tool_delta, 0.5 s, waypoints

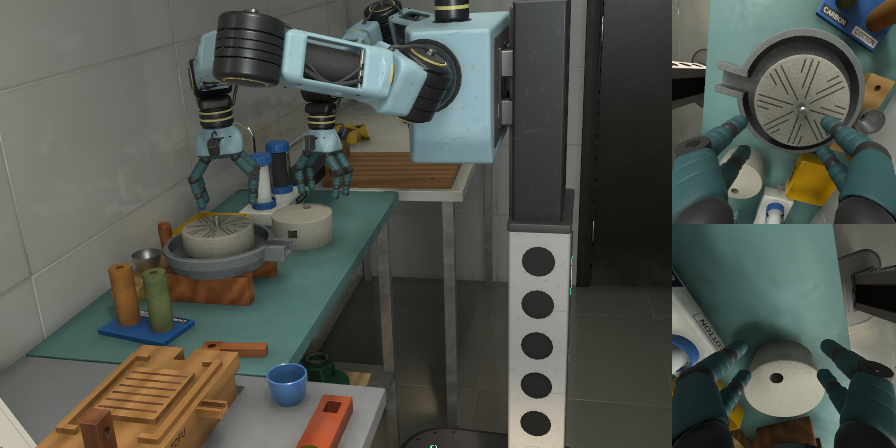R -62 474 1579, -5 100 -7, 81 0 -59, 76, tips 19 -46 131, 19 46 131, -19 46 131, -19 -46 131. L -227 397 1311, 2 100 0, -100 2 -2, 75, tips 19 46 131, 19 -46 131, -19 -46 131, -19 45 131. Base. Camera 1367, -2 33 94, 100 7 0

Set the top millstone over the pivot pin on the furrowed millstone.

R501500500500500500501i500500500m500500500r500500500 L368431569501492572501t500500500i500500500m500499501r500501500 B500500500
